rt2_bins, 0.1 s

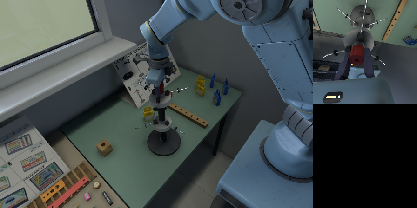R 498 103 332, 0 0 -100, 42 -91 0, 31. Base. Camera 126 475 738, 54 -49 -69, -73 -68 -8

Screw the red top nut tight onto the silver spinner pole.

0 125 128 128 127 129 85 156 128 128 128
